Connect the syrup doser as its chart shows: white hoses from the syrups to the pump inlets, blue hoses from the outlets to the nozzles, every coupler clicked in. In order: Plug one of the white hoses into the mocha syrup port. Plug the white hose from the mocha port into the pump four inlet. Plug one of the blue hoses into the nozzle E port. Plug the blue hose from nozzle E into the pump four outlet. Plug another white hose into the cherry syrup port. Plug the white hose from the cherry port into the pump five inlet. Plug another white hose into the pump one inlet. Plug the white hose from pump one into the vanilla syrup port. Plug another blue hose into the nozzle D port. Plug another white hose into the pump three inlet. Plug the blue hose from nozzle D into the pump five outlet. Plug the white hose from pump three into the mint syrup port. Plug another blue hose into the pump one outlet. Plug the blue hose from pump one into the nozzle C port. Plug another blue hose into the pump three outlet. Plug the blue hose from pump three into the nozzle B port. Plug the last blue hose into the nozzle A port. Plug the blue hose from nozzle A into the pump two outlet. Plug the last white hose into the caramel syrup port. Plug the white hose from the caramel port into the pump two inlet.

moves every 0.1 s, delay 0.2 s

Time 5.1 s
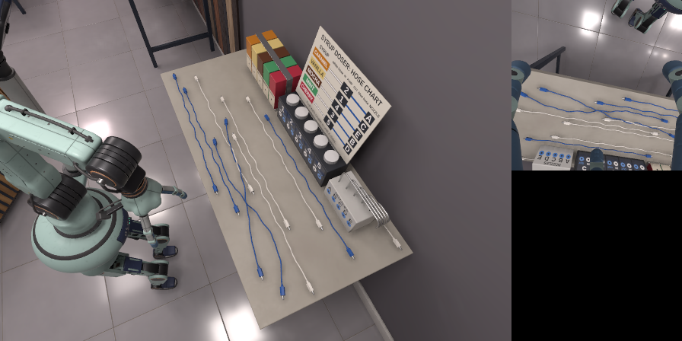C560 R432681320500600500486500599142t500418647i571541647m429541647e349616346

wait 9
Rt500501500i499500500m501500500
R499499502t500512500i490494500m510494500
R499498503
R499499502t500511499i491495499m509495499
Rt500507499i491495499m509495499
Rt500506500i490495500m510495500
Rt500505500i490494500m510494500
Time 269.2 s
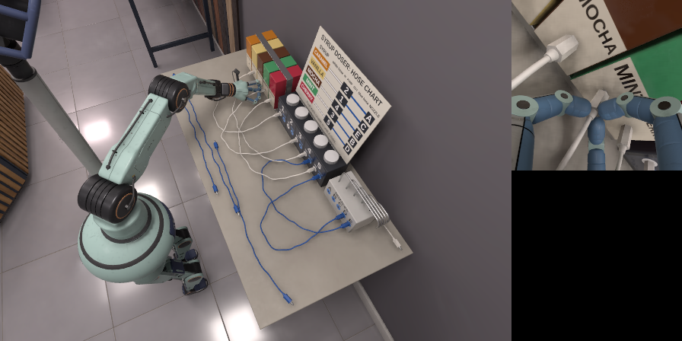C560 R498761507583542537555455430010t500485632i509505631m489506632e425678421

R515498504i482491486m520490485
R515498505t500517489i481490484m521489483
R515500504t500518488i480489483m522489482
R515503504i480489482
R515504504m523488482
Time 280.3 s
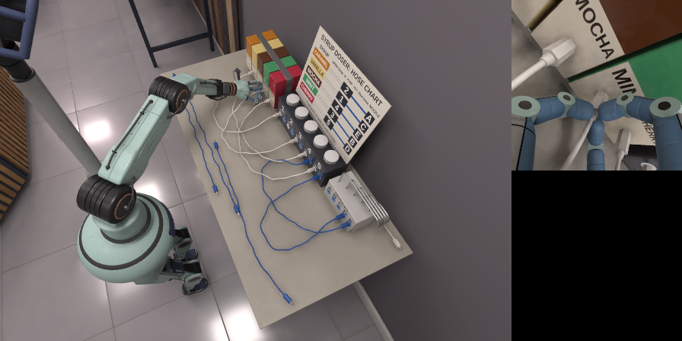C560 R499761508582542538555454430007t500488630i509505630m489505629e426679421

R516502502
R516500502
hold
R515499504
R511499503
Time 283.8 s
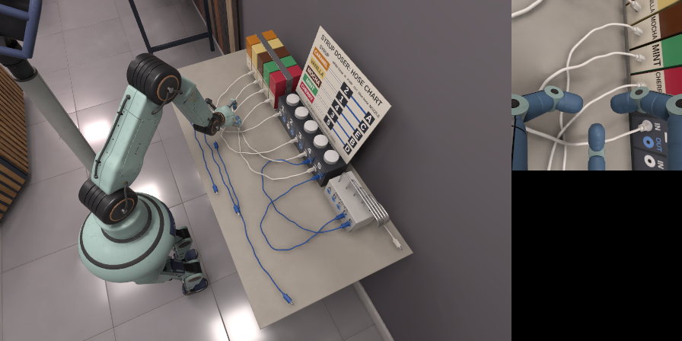C560 R469752464530561574592460496032t500476633i521512632m479512633e433633389

R486501475494482501500
R486501475495482501500
R485501475495482501500
R486501475494481500500
R486502473494481499500
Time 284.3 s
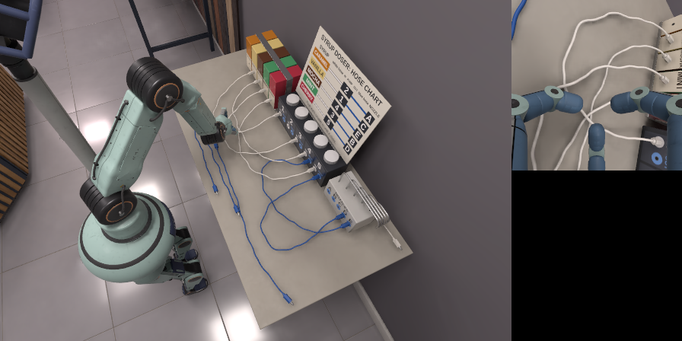C560 R460752450504568573588463530032t500476633i521512632m479512633e436628380

R486505469495482500500
R489509466496485500500
R495513464496489499500
R500515468497493500500
R504514476
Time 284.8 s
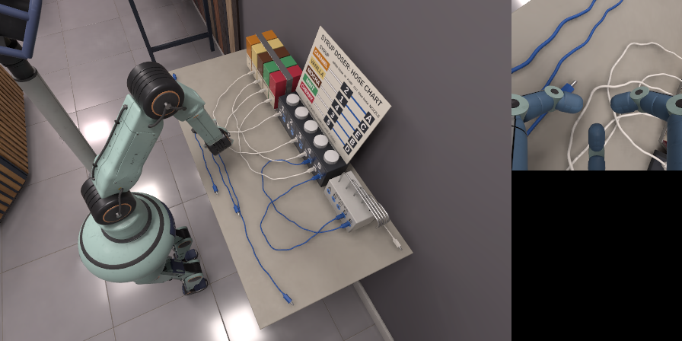C560 R452754434482574565573466559032t500476633i521512632m479512633e439626373

R505510486
R503504494
hold
hold
hold
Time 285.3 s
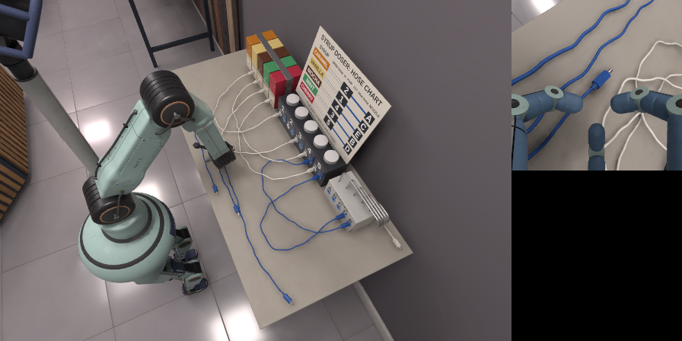C560 R453760423478575562570468564032t500476633i521512632m479512633e445629370

hold
hold
R501501500
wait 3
R497503508
R495507516501500500500
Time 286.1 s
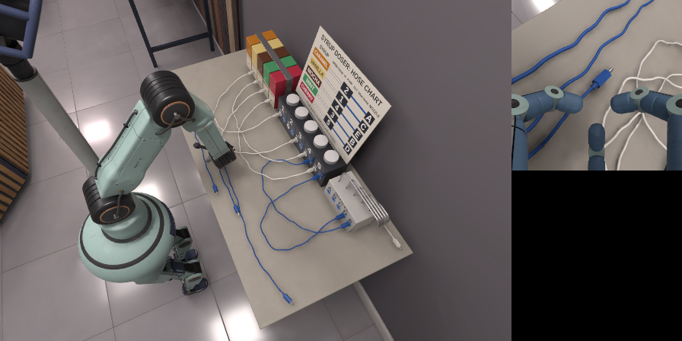C560 R453760423478576562570468564032t500476633i521512632m479512633e445629370

R493510522501499500500
R492512524501499500500
R493515521
R495517514
R497516508
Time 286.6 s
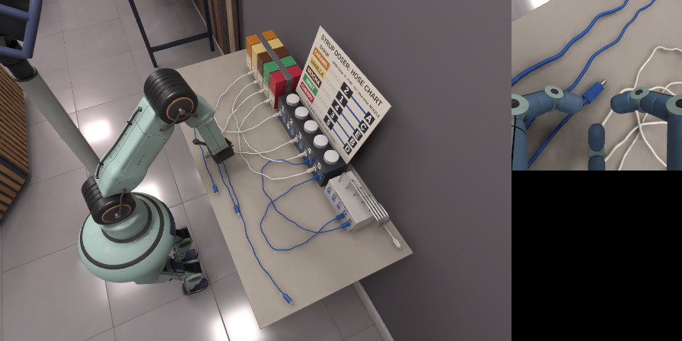C560 R450764431478575562569467564032t500476633i521512632m479512633e446633376

R499513502
R500509500
Rt500506501i495497500m506497500
R501505500t500511501i490494500m511494500
Rt500511501i490494500
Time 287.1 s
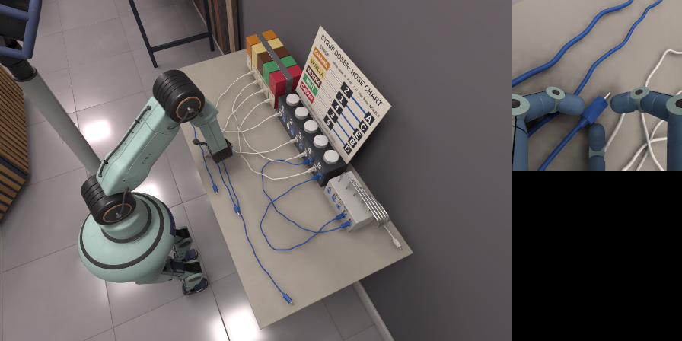C560 R449770435477575562569467564031t500478631i521512632m480512633e448639382

Rt500499501i498499499m502498499
R501504502t500502498i496498497m505495496
Rt500504497i495497496m507493494
hold
Rm506494496
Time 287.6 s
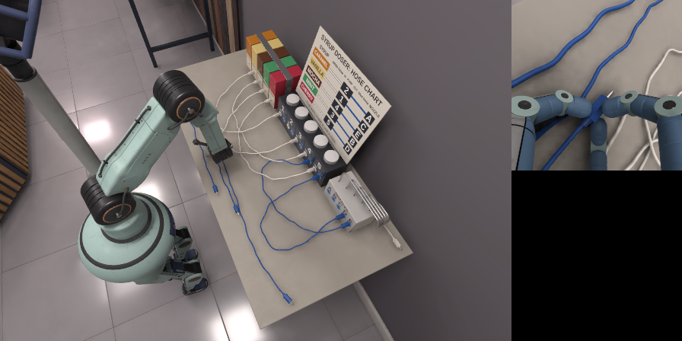C560 R449771435477575562569468564014t500485632i513507632m487510633e448640382

R501501501i498499500
R501496501i499499500
R501490501
R501483501t500504498m505494496
R500479500t500503499i501501501m504495497
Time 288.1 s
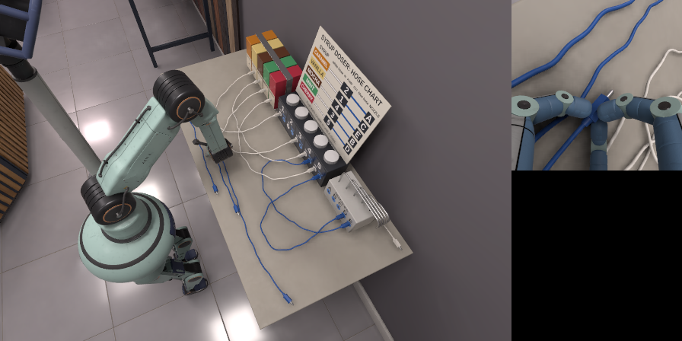C560 R449771435478575562569467564010t500485632i508505630m488510633e448639382

R500478500
R500481500
R500489500
R500496500
Rt500504498i499500500
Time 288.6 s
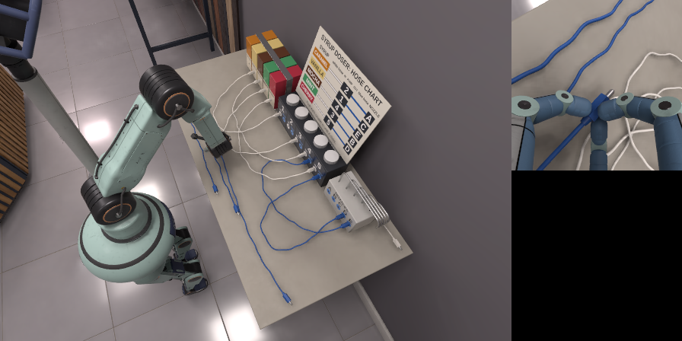C560 R449760435478575562569467564011t500485633i509505630m488510633e442631377

R500500500
R502500501t500504497i498499499m505495496
R511499504500502500500t500505497m506494496
R521499507501506500500i498498499
R525499508501511500500
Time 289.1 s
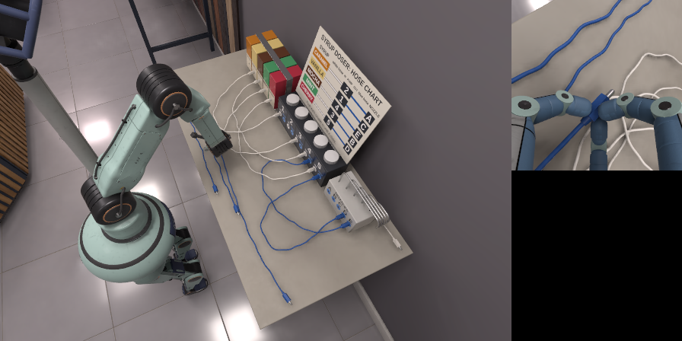C560 R449759435478575562569467564011t500485633i509505630m488510633e442631377

R525499508501516500500
R522498508501519500500t500506496i499499499m506494495
R519498507501519501500i498499498m507493494
R518498507502518502500t500507495i498498498
R518499506502518503500i499499499
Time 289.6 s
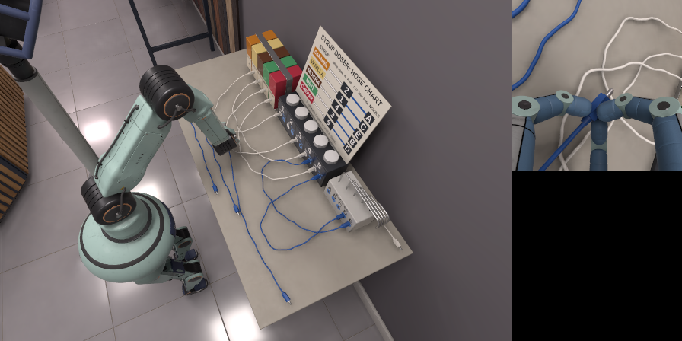C560 R462759440492574567582466547010t500485633i508504630m489510634e443632377

R517499506502518505500i499499500
R517499507502518506500t500505496i501500501m505493495
R517499507503517507500i501500502
R517499506504517507500
R517499505504517507500
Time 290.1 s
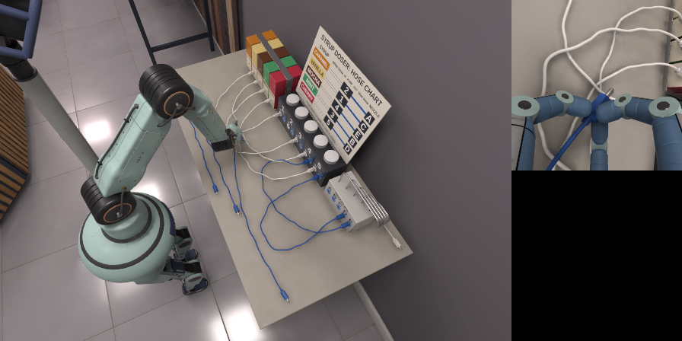C560 R472758444509572569595473516009t500485633i507504628m489510634e442632379

R516499505505516507500t500506496m506492494
R517499506505516507500m505493495
R517499506505516506500
R516499506506517506500
R515499506507517506500
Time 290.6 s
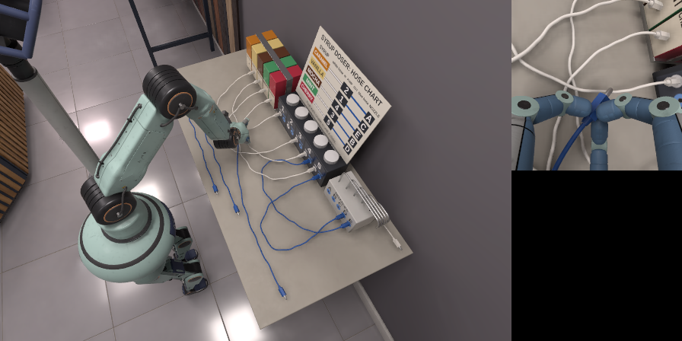C560 R481758447520569570598487485009t500485633i508504629m489510634e444634380

R516499506507516505500
R516499506507516505500
R516499507507517505500
R516499507507517504500
R516499506508517503500m505492494
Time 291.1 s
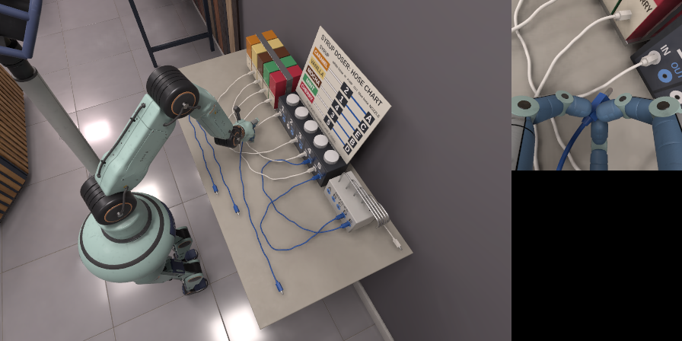C560 R490757451534564569589501455010t500485633i508504629m489510634e445637383

R517499506508516503500m506491494
R522500509510515504500m505492494
R527502510511513504500i499500500m506491494
R533505511509508503500i501500501m505492494
R534509512505503501500i500500501m506491494
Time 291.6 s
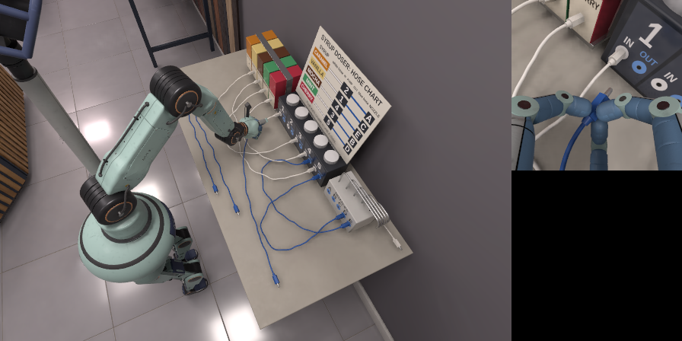C560 R500757455549557565571516432010t500485633i508504629m489510634e445641387

R526512510502501500500t500507495i499500500m507491493
R517513506i498499499m507490492
R508508503500500500500
Rt500505496i501501501m505491494
hold
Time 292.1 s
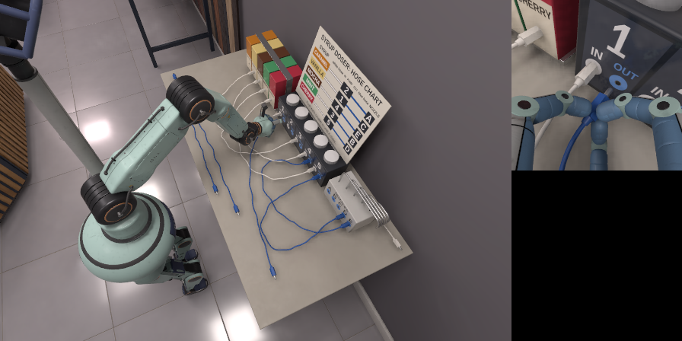C560 R515762461553553566565525428010t500485633i508504629m489510633e452652390

hold
hold
hold
R503498501500502501500t500507496i499499500
R506497502499504502500m506491494
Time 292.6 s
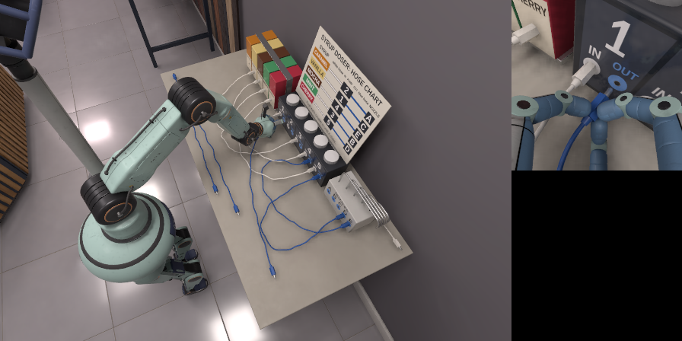C560 R516762461553553566565525428010t500485633i509505630m489509633e452653390

R506499503499503502500
R505501503
R504503501
R504502501
R503500501502503497500
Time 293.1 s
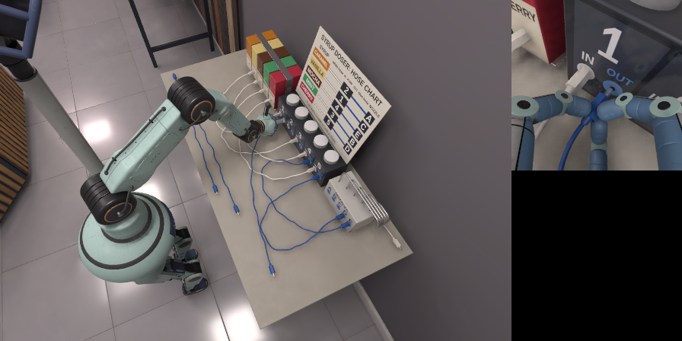C560 R518762462554555564562526426010t500485633i509505630m489509633e452653391

R502498501503505494500
R502498500503506493500
R503498499503506493500i499498499
R503498500503506493500t500508495i497499497m508491493
R504498501503505494500i496499497m509490492
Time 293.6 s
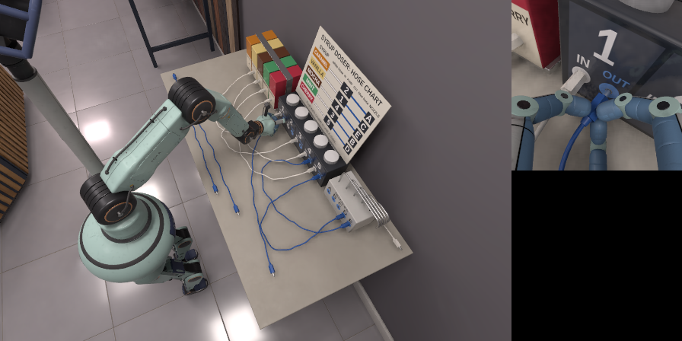C560 R519762462561549562559524423010t500485633i508504630m488509633e452655393

R506499501502504495500t500509494i496499497m510490491
R506499502501503497500i498499499
R505499502501502498500
hold
hold
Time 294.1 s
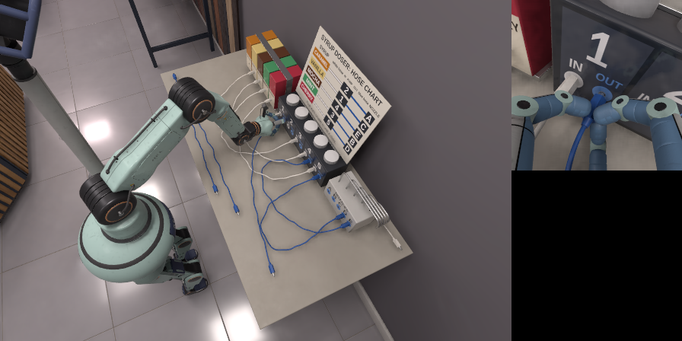C560 R521761462569541559555522420008t500485633i505503627m488509633e451658396

R504499501
R505498501
hold
R505498501
hold
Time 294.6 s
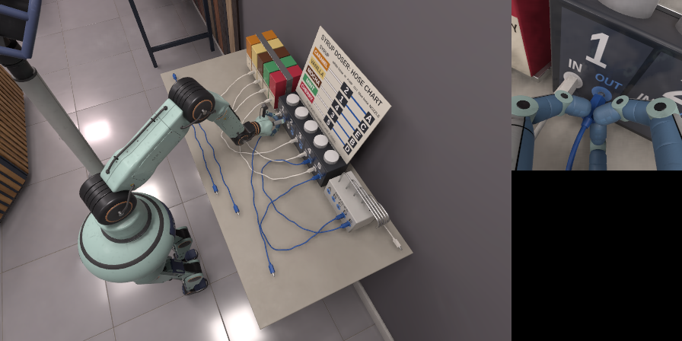C560 R521761462570540559555522419008t500485633i505503627m488509633e451658396

hold
Rt500507496i500499500m508493494
R503499501t500502499m503497498
R502499500t500499500i501501500m499500500
R501500500t500497500i503502500m497501500
R497501500500499497500t500497500m497501500
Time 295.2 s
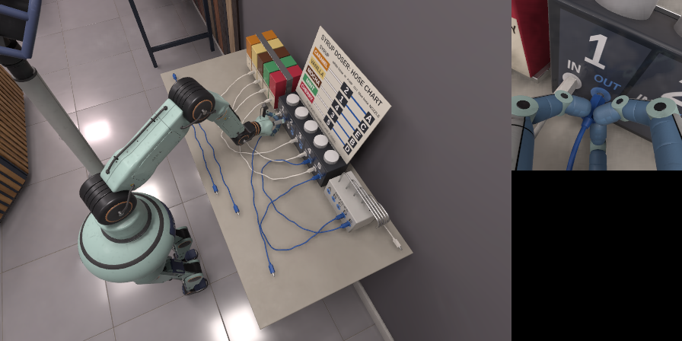C560 R521761462570540559555522419008t500485633i505502627m487509633e451658396

R492503500500498494500m498501500
R491503500500498494500
R493502499501499495500t500506500i502501506m505496499
Ri505503505
R500500500500499499500t500506500m505496499
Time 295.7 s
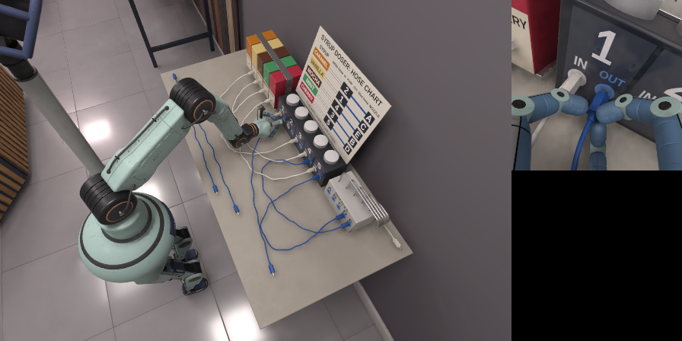C560 R519761462571536560558519421015t500481633i508504627m485510634e451659397

R502499501t500502499i500500501m502498498
R503499501500500500500t500505496i493496497m507495494
R504499501t500508494i487493492m511493491
R506499501t500508494i487493491m512493491
R509499502t500508495
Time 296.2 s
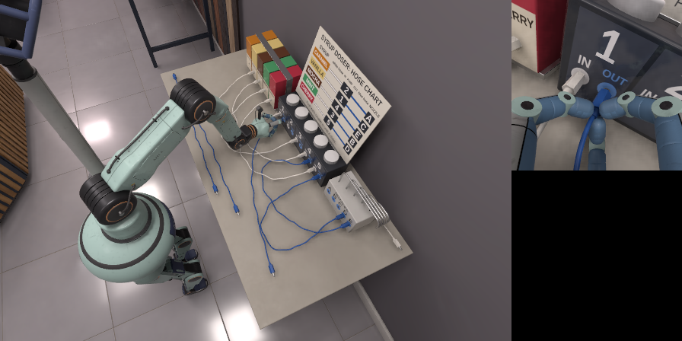C560 R518761461572533561559518421007t500488632i510505631m489506631e451660397

R511499504
R514500505
R515500506t500509495i487493491m513493491
R513498504i487493491
R514498505t500511494i485492489m515492489
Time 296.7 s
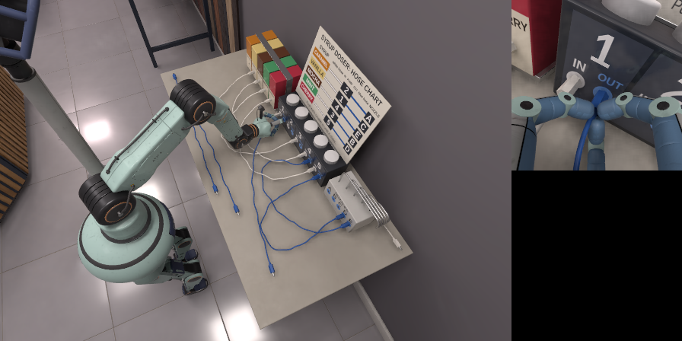C560 R520761462571534561559517421007t500488631i509505631m489505631e452661397

R514499506t500512493i485492488m516492488
R513501507i484492488m517492488
R512501508t500513493i483491487m518491487
R511502507t500514492i482491486
R506501504m519491486
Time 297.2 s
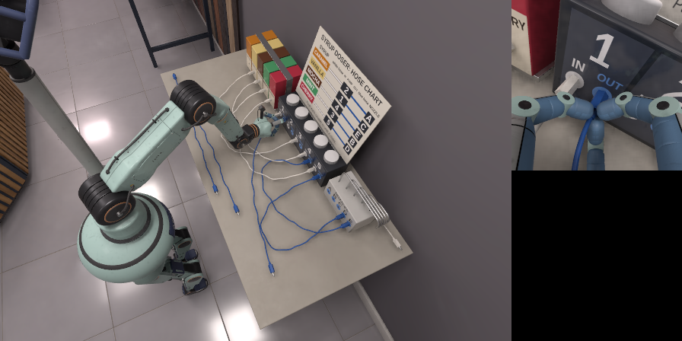C560 R520761462571534561559517421007t500487630i509504630m489505630e452661396

R502500501
R498500500
R496500499t500512492i483491486m517491487
Rt500511493i485492488m516492488
Rt500509494i488493491m513493490
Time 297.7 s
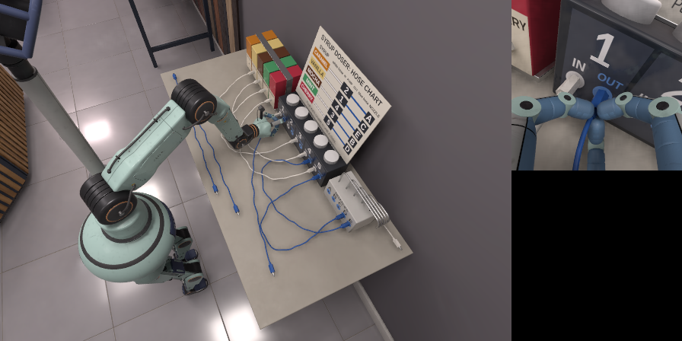C560 R520761462572533561559518421006t500488631i509505631m489505632e452660397

R497500500t500508495i489494493m512494492
Rt500506496i494496497m509494494
Rt500505497i496498499m507496495
Rt500504498i498499500m506496496
R499500500t500503498i499499500m504497496
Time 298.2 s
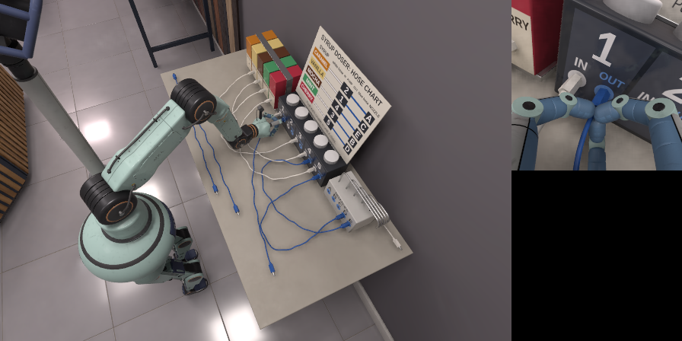C560 R519761462572533561559518421003t500489633i505503629m490506633e451660397

R500500500t500497499i505503501m499500498
R500498498t500490499i513507502m492504499
R498492492t500487501i515509503m489506500
R496487483t500490501i512507502
R493485473t500495500
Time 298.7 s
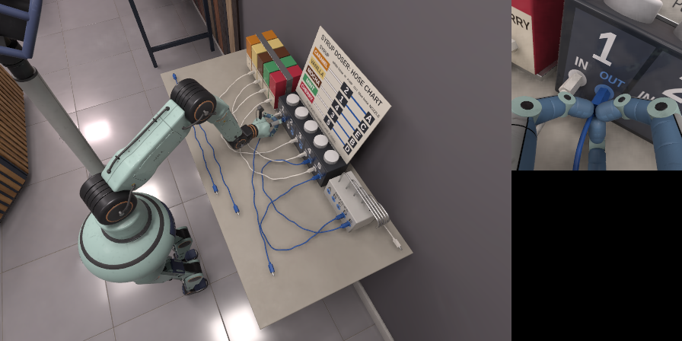C560 R519761461572533561559518421009t500486632i509505631m489507632e451660397

R491487463498502500500
R489488454496505500500
R486491450494508500500
R486493450491511500500
R488495454489514501500
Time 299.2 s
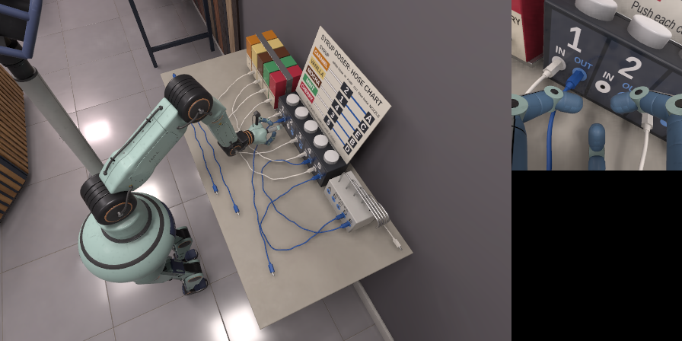C560 R515754445574535558557515419032t500476633i521512633m479512633e450649389

R489497458489516502500
R490499460490517503500
R491500460490518503500
R492500461490517504500
R492500461490517505500
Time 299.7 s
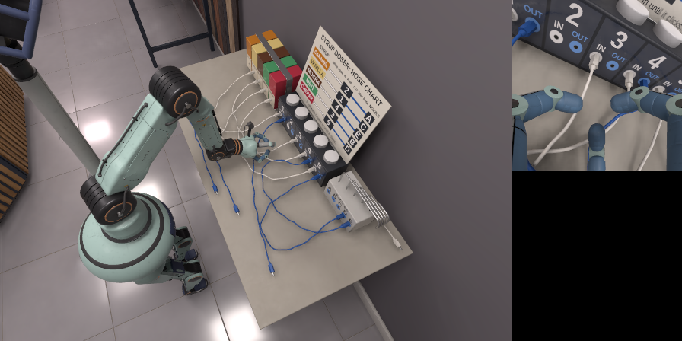C560 R509751419584545531535501406032t500476632i521512633m479512633e444638385

R493500461491518506500
R493501462491518507500
R493501462492518507500
R493501462492517508500
R494500463493517508500
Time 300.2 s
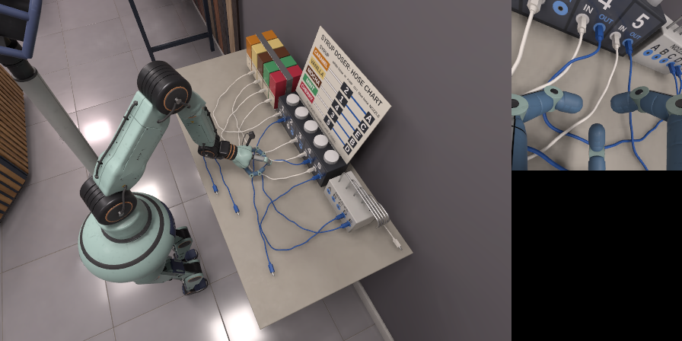C560 R506751397584554497506486401032t500476632i521512633m479512633e440633383

R494500463494518508500
R494501463494518509500
R495501464495517509500
R495501463496517509500
R495501461498518508500
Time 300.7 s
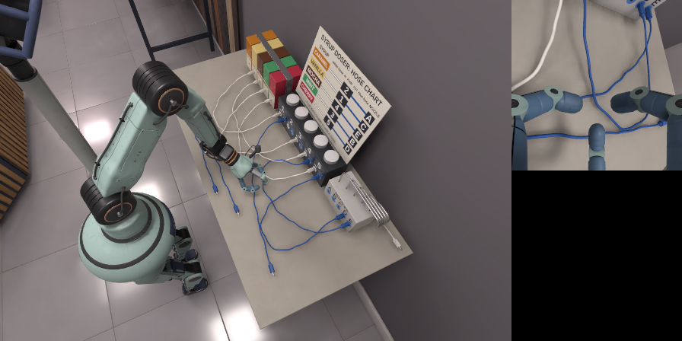C560 R502752375569563465478472406032t500476632i521512633m479512633e440630378

R494501460500519507500
R494500459501519506500
R495500457502519504500
R497502455503519503500
R501505453504517502500
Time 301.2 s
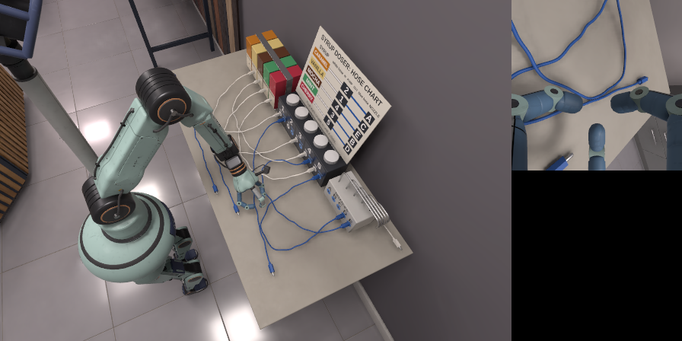C560 R499752353545570444454465419032t500476632i521512633m479512633e443628370

R506508449503515502500
R510510449502512501500
R513511455501507500500
R513511463
R511509473500500500500
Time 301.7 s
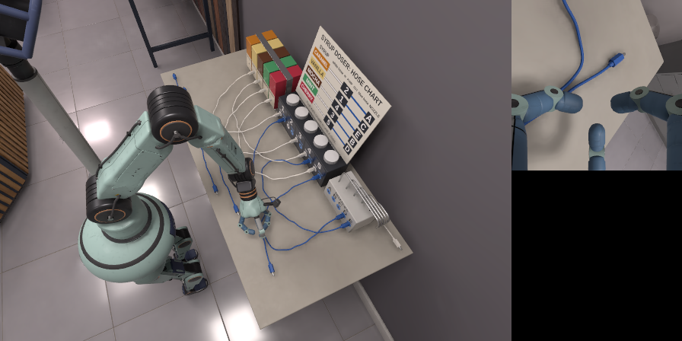C560 R500756327524575438433467434032t500476632i521512633m479512633e451629356

R507506482
R504502493
R501500499
hold
hold
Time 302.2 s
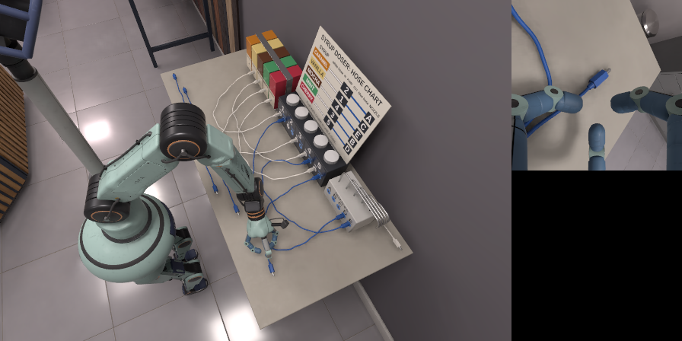C560 R506760314522576438431467435032t500476632i521512633m479512633e457633349

R503503493500501500500
R506507486
R508511480500502500500
R509512478499502500500
R508516481
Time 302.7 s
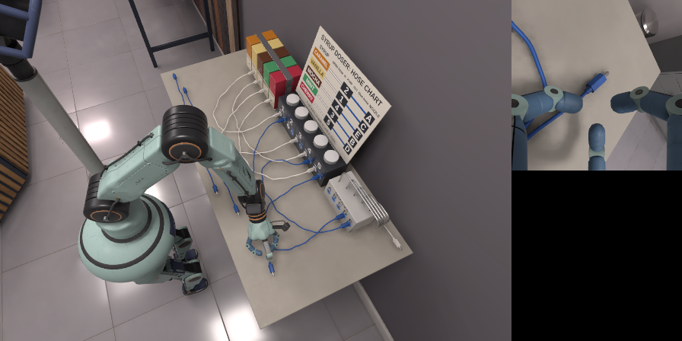C560 R507761312522576438431467436032t500476632i521512633m479512633e458634347

R506517487500501499500
R502516493
R501513498
R500508500
R500504500t500507500i495497500m505497500
